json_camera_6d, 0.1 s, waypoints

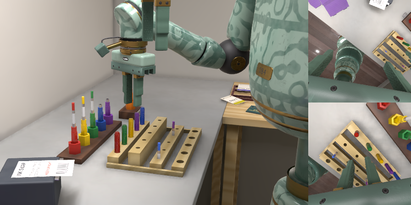R -53 -6 1052, -2 96 28, -71 -21 67, 24. L 0 -116 766, -2 96 27, -21 -27 94, 110. Base. Camera 1238, 2 -96 -28
{"right": {"position": [-0.053, -0.006, 1.052], "rotation": [-0.700, 0.182, -0.691, -0.714, -0.207, 0.669], "gripper": 0.024}, "left": {"position": [0.000, -0.116, 0.766], "rotation": [-0.978, 0.042, -0.203, -0.207, -0.272, 0.940], "gripper": 0.110}, "base": [0.000, 0.000, 0.000]}

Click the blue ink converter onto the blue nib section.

{"right": {"position": [-0.018, 0.024, 1.026], "rotation": [-0.703, 0.184, -0.687, -0.711, -0.203, 0.673], "gripper": 0.024}, "left": {"position": [0.000, -0.116, 0.766], "rotation": [-0.978, 0.041, -0.204, -0.207, -0.272, 0.940], "gripper": 0.110}, "base": [0.000, 0.000, 0.000]}
